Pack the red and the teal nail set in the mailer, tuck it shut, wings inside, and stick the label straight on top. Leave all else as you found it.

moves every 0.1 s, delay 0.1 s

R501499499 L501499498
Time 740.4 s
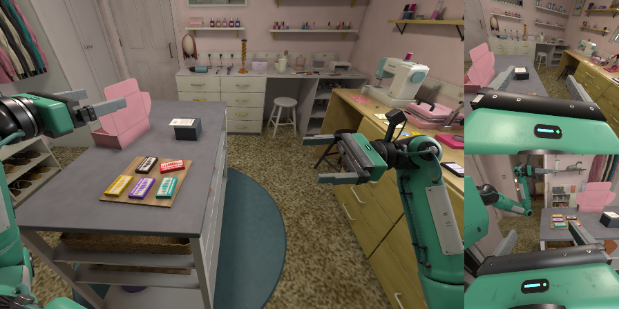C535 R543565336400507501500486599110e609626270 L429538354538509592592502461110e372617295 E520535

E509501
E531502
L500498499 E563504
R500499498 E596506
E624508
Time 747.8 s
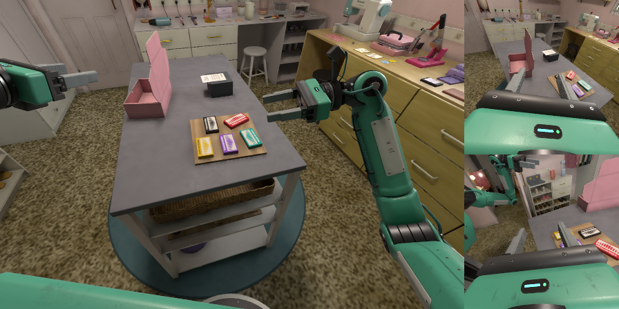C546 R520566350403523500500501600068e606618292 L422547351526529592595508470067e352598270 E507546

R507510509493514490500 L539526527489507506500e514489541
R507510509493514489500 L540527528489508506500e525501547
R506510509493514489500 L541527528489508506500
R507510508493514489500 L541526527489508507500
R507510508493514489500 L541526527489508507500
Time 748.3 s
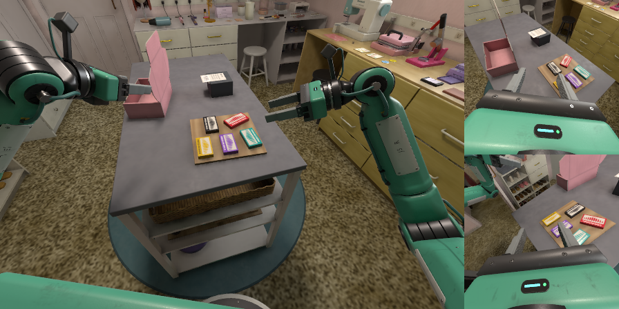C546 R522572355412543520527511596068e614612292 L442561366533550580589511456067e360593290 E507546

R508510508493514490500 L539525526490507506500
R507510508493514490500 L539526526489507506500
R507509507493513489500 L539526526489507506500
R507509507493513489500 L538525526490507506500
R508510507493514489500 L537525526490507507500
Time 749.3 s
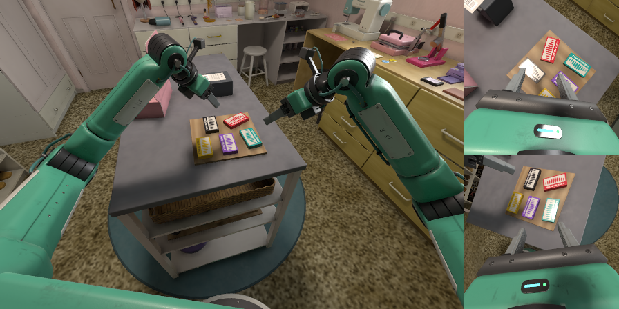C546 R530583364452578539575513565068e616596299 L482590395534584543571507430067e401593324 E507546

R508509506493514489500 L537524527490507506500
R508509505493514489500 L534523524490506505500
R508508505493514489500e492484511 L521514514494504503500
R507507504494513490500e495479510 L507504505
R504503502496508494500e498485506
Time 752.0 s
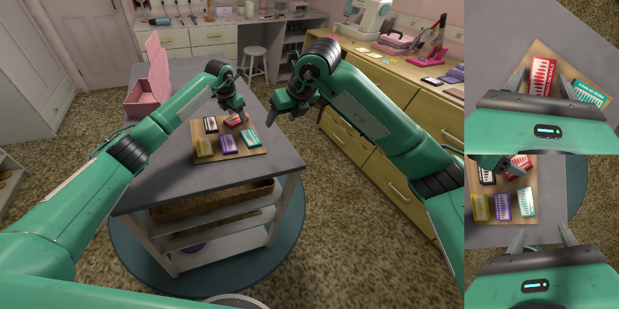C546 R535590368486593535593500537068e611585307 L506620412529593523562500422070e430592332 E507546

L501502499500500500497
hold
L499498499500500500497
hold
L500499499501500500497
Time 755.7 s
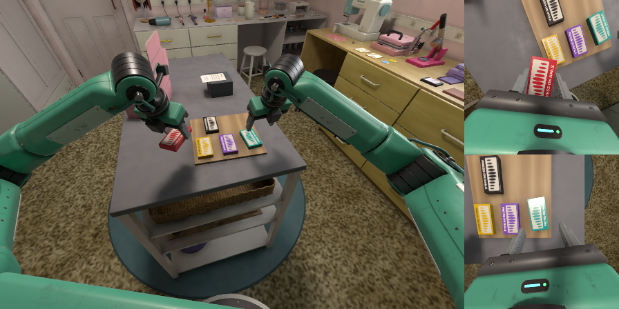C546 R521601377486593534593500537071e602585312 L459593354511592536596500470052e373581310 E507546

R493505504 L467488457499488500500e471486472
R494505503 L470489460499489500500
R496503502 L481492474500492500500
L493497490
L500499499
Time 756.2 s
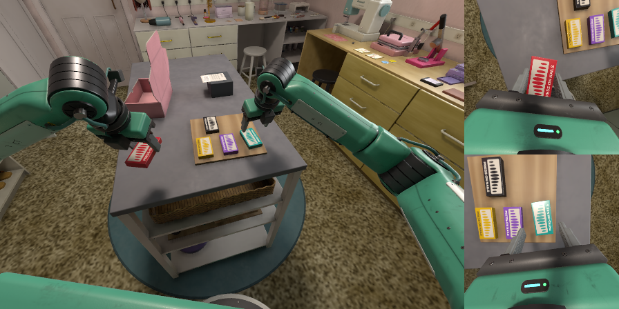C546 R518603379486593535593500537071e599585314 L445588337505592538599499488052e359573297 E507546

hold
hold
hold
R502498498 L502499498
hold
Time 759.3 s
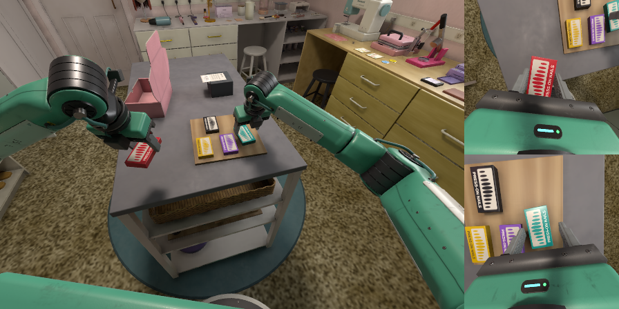C546 R512614389488593536594499533071e590588316 L445588336505593538599500488052e359572297 E507546

hold
hold
R501500500
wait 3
R500499498
R501501497
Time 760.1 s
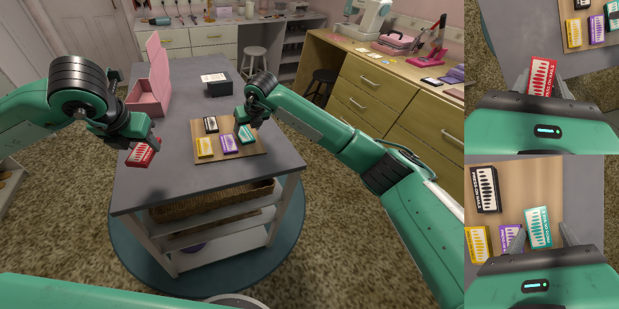C546 R512615389488593536594499533071e590588316 L445588336505593538599500488052e359573297 E507546

R501504496500500501500
R501505495499499501500
R501504496
R501504497
R500505498
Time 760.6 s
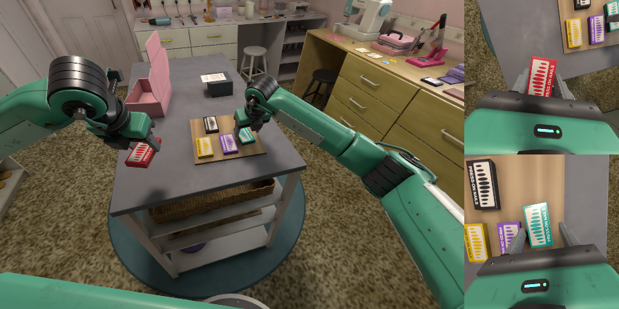C546 R512617388487593535594500534071e591589315 L445588337505593538599500488052e359573297 E507546

R500505499
R501505499
R501504499
R501502499
hold
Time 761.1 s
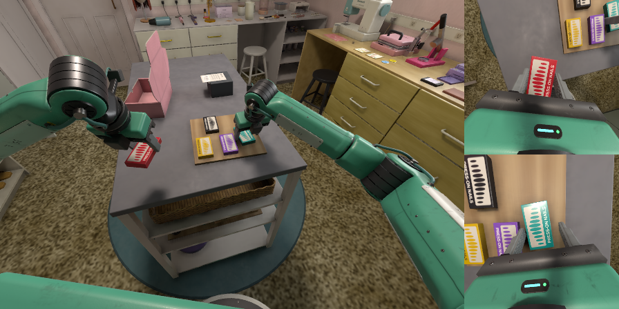C546 R512620388487593535594500534071e591591314 L445588337505593538599500488052e359573297 E507546

hold
R501499499501500500497
R501499499501500500496
hold
R500499499500500500497
hold
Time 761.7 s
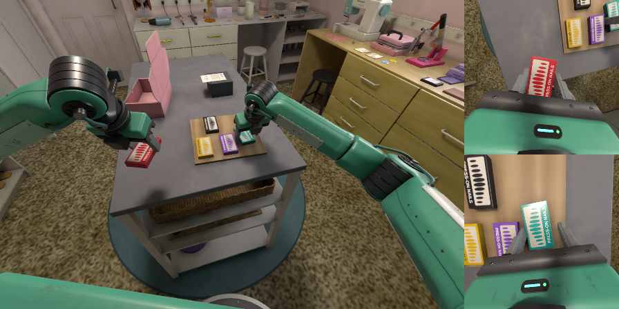C546 R512620388487593535594500534067e592591314 L445588337505593538599500488052e359573297 E507546

R501499499500500500497
hold
R501499499500500501497
hold
R500499499500500500497
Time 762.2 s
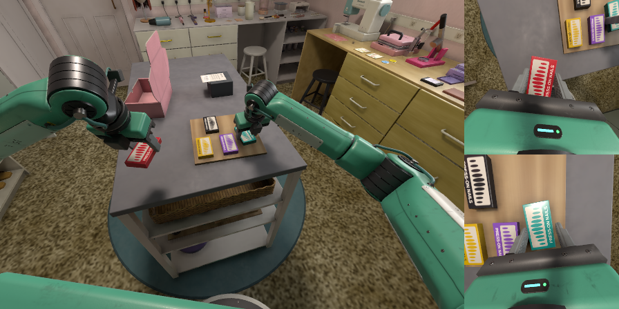C546 R512620388487593535594500534058e592591314 L445588337505593538599500488052e359573297 E507546

hold
R501498499500500500497
hold
R501499499500500500497
hold
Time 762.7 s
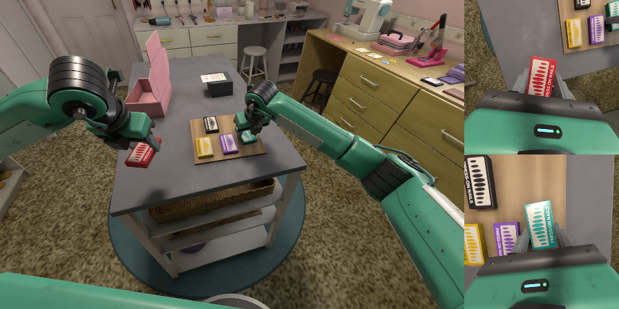C546 R512620388487593535594500534052e592591314 L445588337505593538599500488052e359573297 E507546

hold
R501499499500500500496
R501499499500500500509
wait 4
R501484496
R503469493
R509465487500502500500
R516471480500504500500
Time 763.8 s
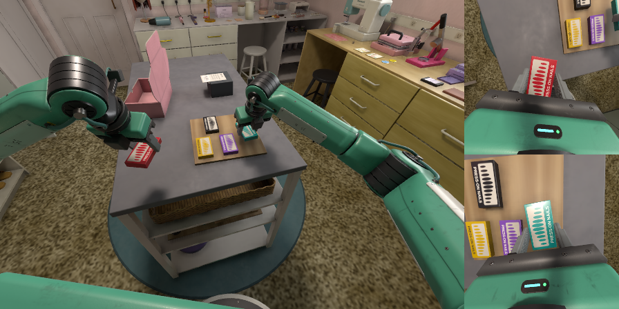C546 R513612386487593535594500534052e592588315 L445588336505593538599500488052e359573297 E507546

R525478471500507500500
R530484464500509500500
R533487460500510500500e531506484
R534487460499509500500e531503483
R534487460499510500500e536490483
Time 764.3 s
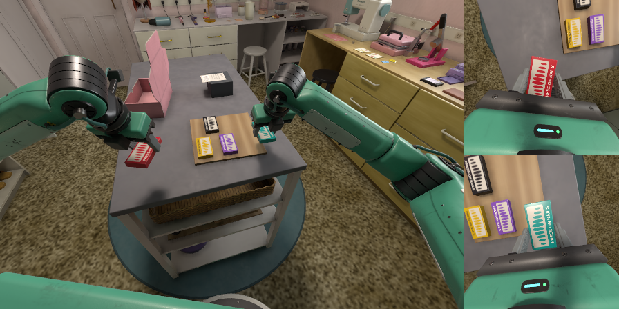C546 R527602370492592537598500520052e605587310 L445588337505593538599500488052e359573297 E507546

R534487460499510500500e540477482
R534487460500510500500e540473480
R535486460500510500500e539471477
R534487460499510500500e535473476
R534487460499510500500e534472473
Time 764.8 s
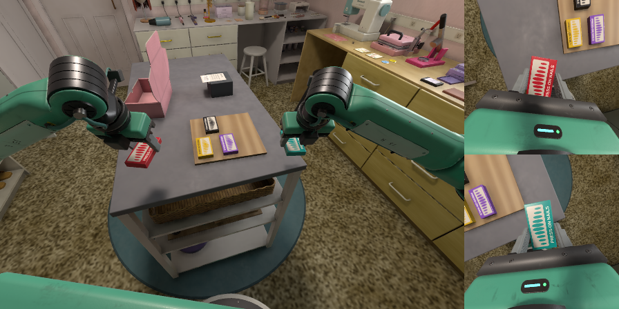C546 R545596349499592538600500503052e626577300 L445588337505593538599500488052e359573297 E507546

R534487460499510500500e532477471
R532487463499509500500e528479471
R520492476499506500500e518488481
Re505494494
hold
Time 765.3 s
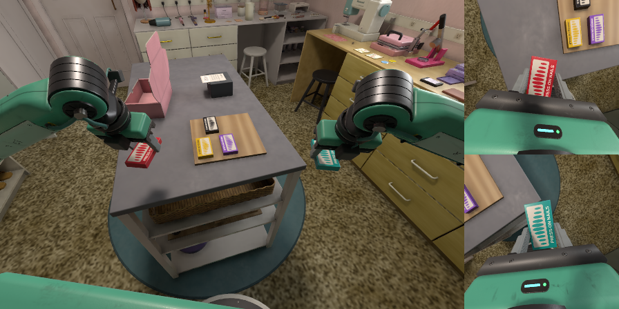C546 R559590333504593537599500488052e641565287 L445588337505592538599500488052e358572297 E507546

R500499500
hold
B499504498
B497511496
B494520492
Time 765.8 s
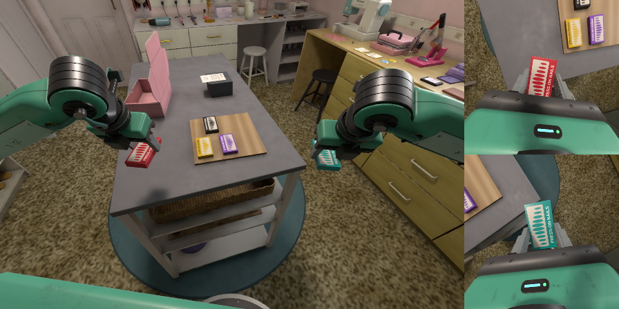C546 R558591333504593537599500488052e641565286 L445588337504593538599500488052e358573297 E507546

L497500499500500500500 B492528489
B490535486
B488542484
B486548481
B485554478
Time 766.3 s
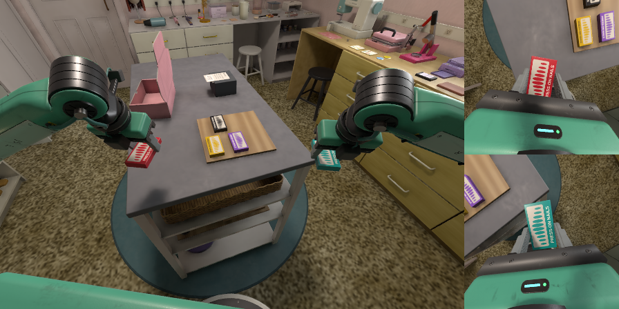C546 R559591333504593537599500488052e643565287 L445588337504593537599500488052e360573296 E507546

R499499499 B484559476
B483563475
B482566474
B481570472
B481571471
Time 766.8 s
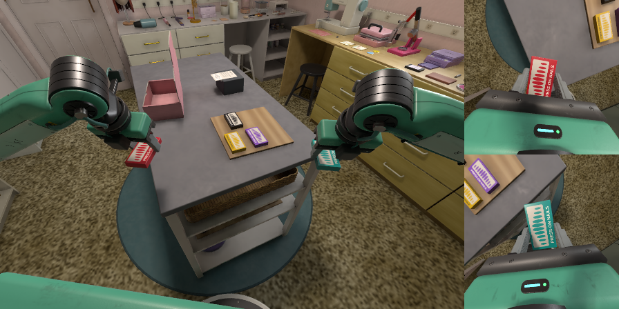C546 R558591333505593537599500488052e644565288 L445588337504593537599500488052e361573296 E507546

B481571472
L501499499 B481570472
B481568473
B482565474
B483562475
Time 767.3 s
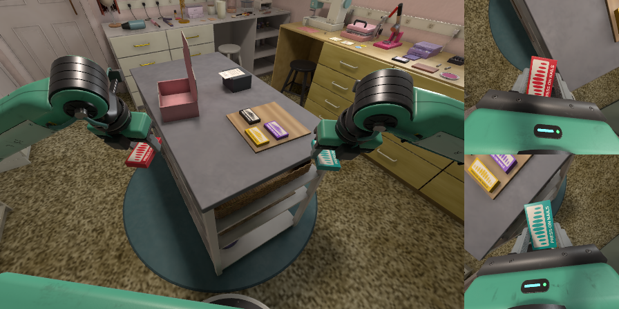C546 R559591333505593537599500488052e644565288 L445588337504593537599500488052e362573296 E507546

B484556477
B485553479
B487546482
B489540485
B491532487
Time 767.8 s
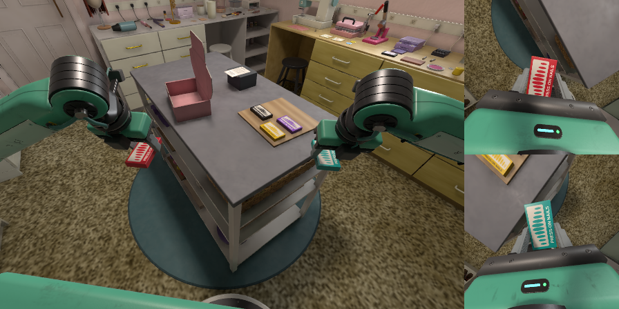C546 R559591334505593537599499488052e643565288 L445588337505593538599500488052e361573297 E507546

B494523490
B496516493
B498508497
B500505498
B504507497
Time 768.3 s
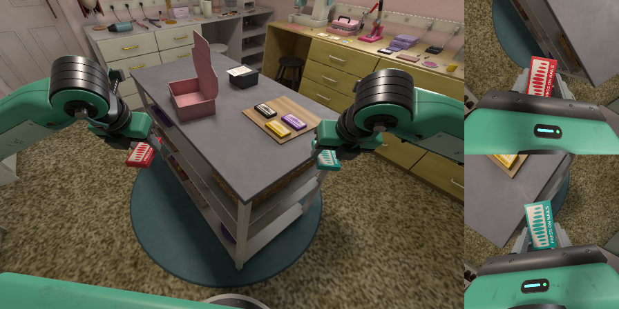C546 R559591333505593537599500488052e642565286 L445588337504593537599500488052e360573297 E507546

B508515493
B512523489
B516531486
B520537483
B523543480
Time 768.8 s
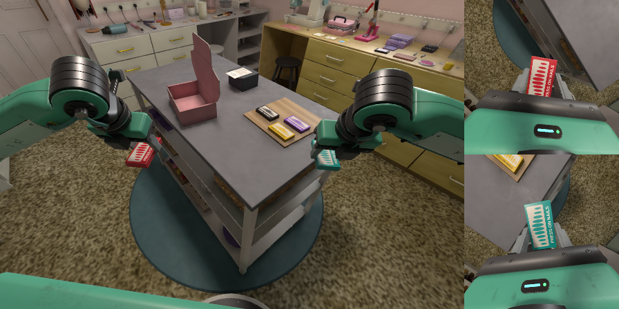C546 R559591334505593537599500488052e642565286 L445588337504593538599500488052e360573295 E507546

B526548477
B528553475
B531557473
B533560471
B534561471
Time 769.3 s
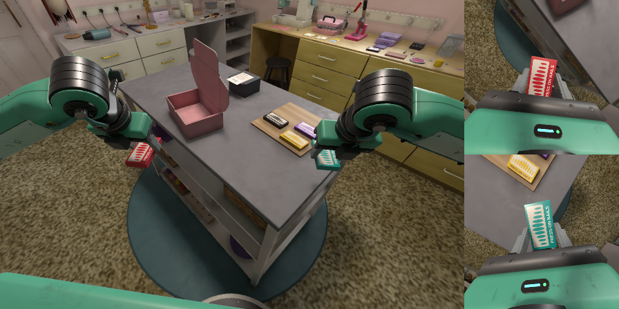C546 R559591334505593537599500488052e643565286 L445588337504593538599500488052e361573294 E507546

B535564470
B535564470
B535564469
B535562469
B537559468
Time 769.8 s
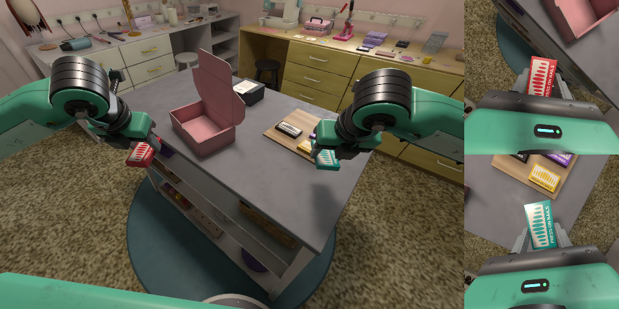C545 R558590335504593538599500488052e640566291 L444587338504592539599501488052e358574297 E507546

B534557473
B529554476
B526551481
B522544481
B519536482
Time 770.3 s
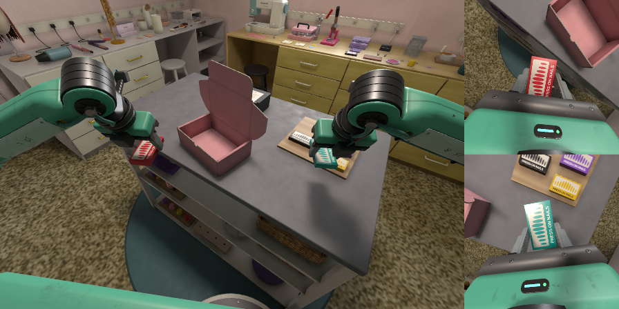C545 R560591339505593537599499488052e644567293 L446589342505592538599500488052e363575302 E507546

B516530485
B511523489
B507516492
B503509495
B500505496
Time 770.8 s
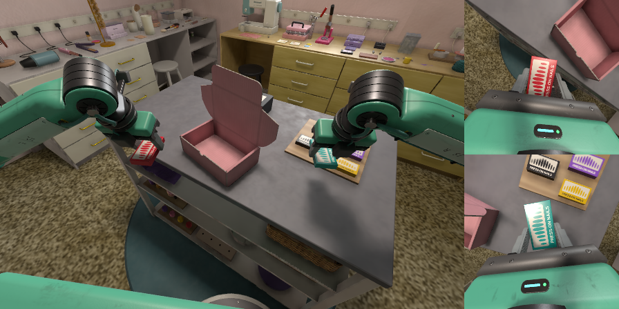C545 R560591339505593537599499488052e642568293 L446589342505593538599500488052e362575304 E507546

B498508492
B495517484
B493528474
B490537466
B489545458
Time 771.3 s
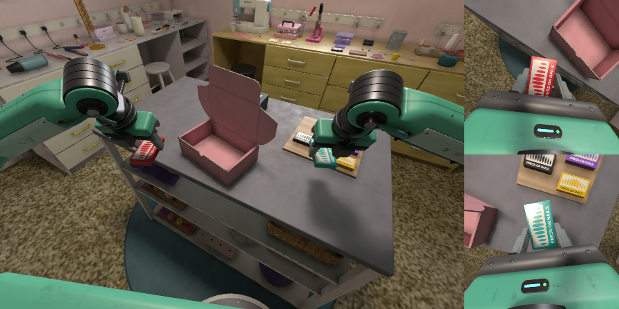C545 R559591339504593537599500488052e642568295 L445589342504593538599500488052e361575303 E507546

B487553452
B486558447
B485563442
B485566438
B484568437
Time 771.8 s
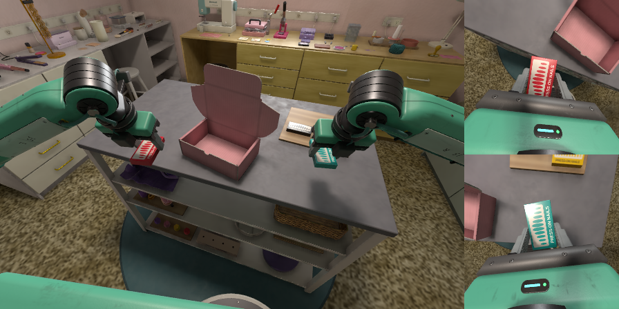C545 R559591339505593537599500488052e643568297 L446589342504593538599500488052e362575302 E507546

B484569436
B484569436
B485565440
B485562443
B486557447
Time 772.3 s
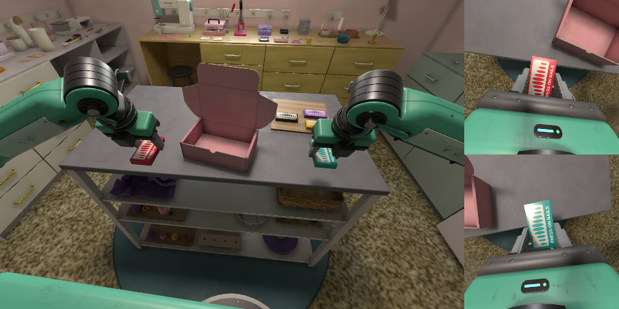C545 R559591339505593537599500488052e643568297 L446589343504593538599500488052e362575302 E507546

B488550454
B490544461
B492536468
B494527476
B497517486
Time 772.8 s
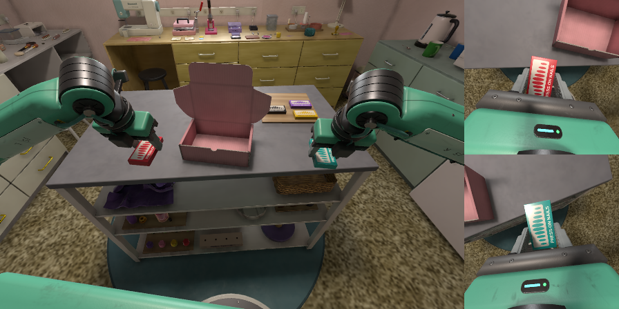C545 R558591338505593537599500488052e640567294 L444589341504593538599500488052e359575301 E507546

B499507495
hold
hold
hold
hold
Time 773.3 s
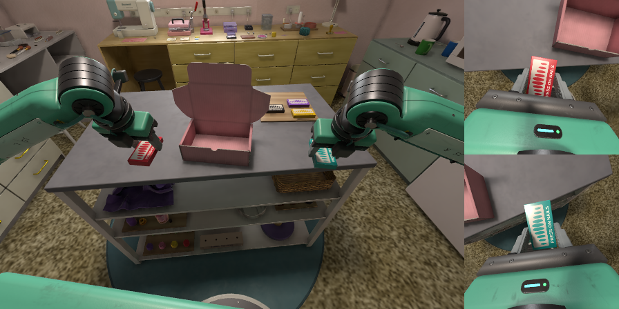C545 R558591338504593537599500488052e639567292 L444589341504593538599500488052e357575302 E507546

hold
hold
hold
hold
R489502514 L512506517e511491515
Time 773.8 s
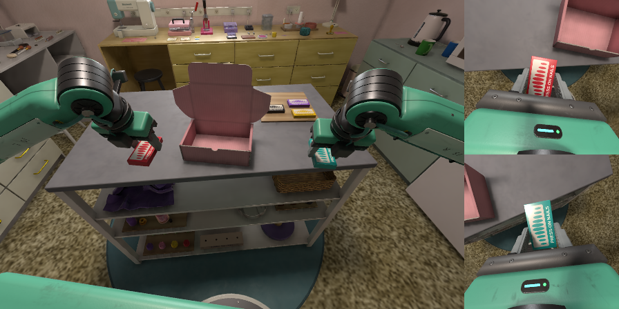C545 R558591338505593537599500488052e639567293 L444589341504593538599500488052e358575302 E507546

R479503527 L525510532e523494529
R475505535 L531512541
R476505534 L532512541
R476502532 L532511538
R476501531 L532510537
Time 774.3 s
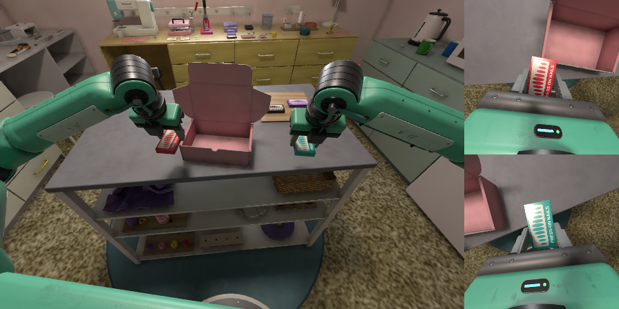C545 R548593351505593536599500488052e629568302 L458593357504593537599500488052e369576314 E507546

R475503532 L532511539
R475504533 L531511540
R475503533 L532512540
R477503531501500500500 L530511537
R485503519 L519507523
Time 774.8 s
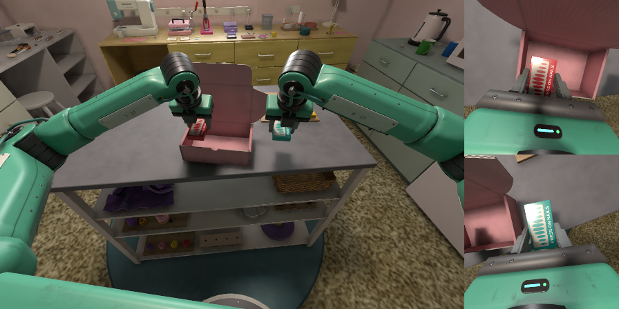C545 R535593368505593537599500488052e615567313 L475599377504593537599500488052e387579327 E507546

R494502507
hold
hold
L499502502499500500500
hold
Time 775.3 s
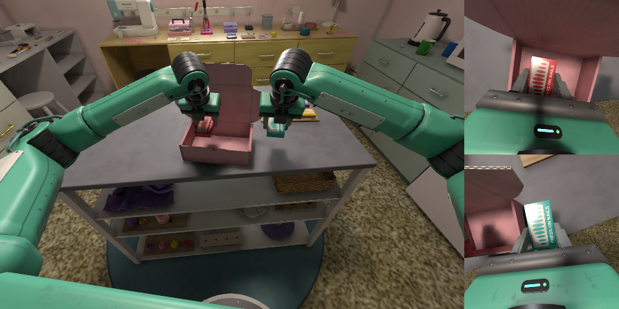C545 R532593371505593538599500488052e611567316 L478599381504592538599500488052e392579330 E507546

R499502503
R499503503
R498504503
hold
hold
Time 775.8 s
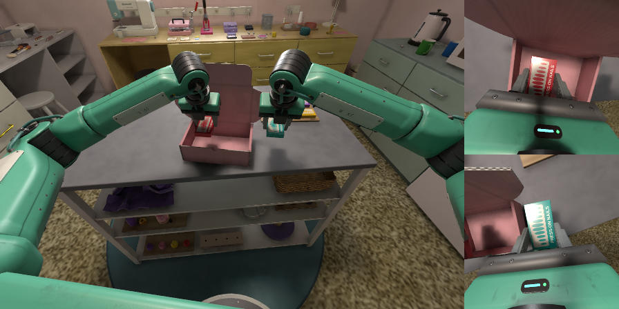C545 R532594371505593537599500488052e610567316 L478599381504593537599500488052e393579330 E507546

R499501502
hold
L500507502
L501518503
L501528503500499499500
L501533503
L500533503
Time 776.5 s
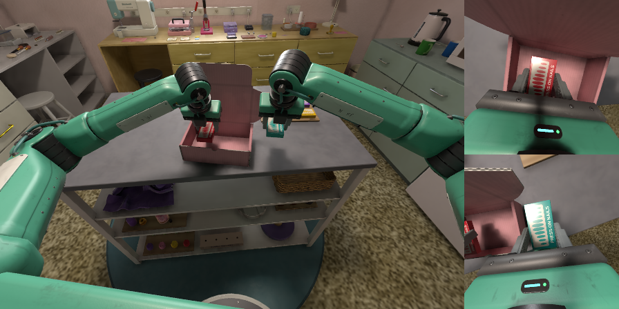C545 R532594371505593537599500488052e610567316 L478607381504593537599500489052e393582330 E507546

L500533502
L500531501
L500527501
L499520501
L499513501
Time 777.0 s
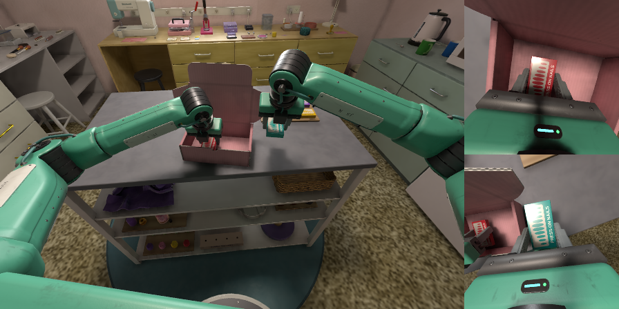C545 R532594371505593537599500488052e610567316 L479622382504593537599500489052e392589327 E507546

L500507501500500500512
hold
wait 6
L499503502
L498504504
hold
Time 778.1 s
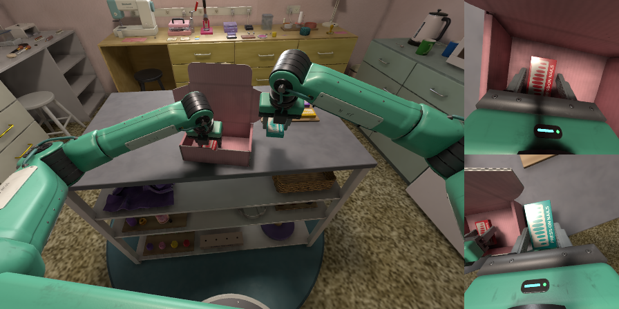C545 R532594371505593537599500488052e610567316 L479624382504593537599500489064e392591327 E507546

L499503502
hold
hold
R494503503 L499482493
R489504504 L498463486
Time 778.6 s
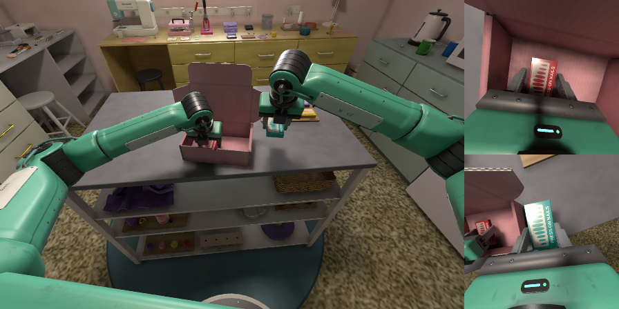C545 R532594371505593537599500488052e610567316 L478624382504593537599500489064e392591326 E507546

R486503504 L496454483e494475505
R487503504 L494459485500502500497
R487504504 L491467493500507499500
R487504504 L487477501500512499497
R487504505 L482485508501515499500
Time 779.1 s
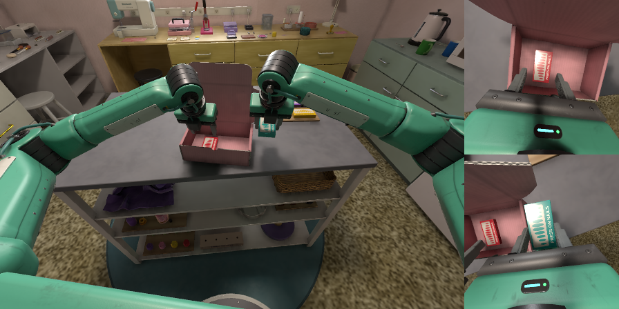C545 R526595373505593537599500488052e605568319 L475603375508592538598499483058e388582327 E507546

R486504505 L481488510502517498497
R487504504500499500500 L481489510501518497500
R487504504 L481489510501518498497
R487504504 L480488511502518498500
R487504504 L480489510502518498497
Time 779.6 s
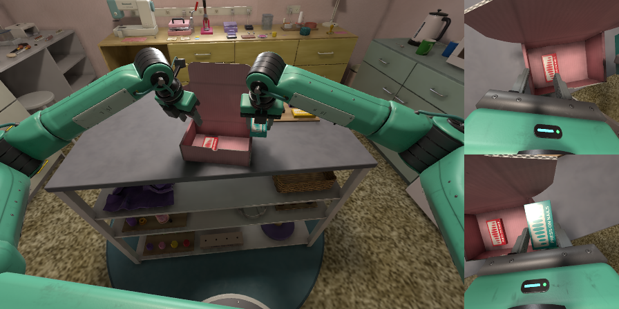C545 R519596374504593537599500489052e600568321 L466595379522591535588497453052e377578321 E507546

R487504504 L480489510501518498500
R487504504 L481489510501518498497
R487503504 L480489510502518498500
R487503504 L480489509502517498497
R487503505 L480489509502517498500
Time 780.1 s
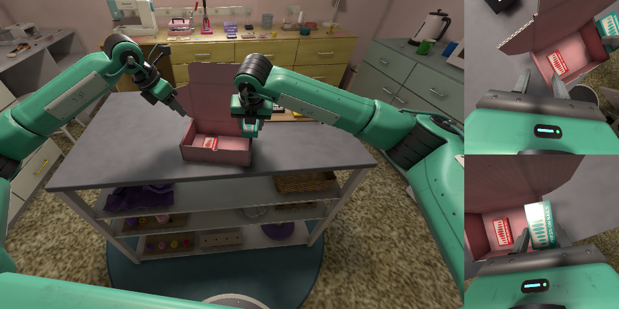C545 R513598376504593537599500489052e594568323 L456589384536589528568496427043e370576315 E507546

R487504504 L480489509501518498497
R487504504 L480489509501518498500
R487504504 L480489509502518498497
R486504504 L480489509502518498500
R487504504 L480489509502518498497
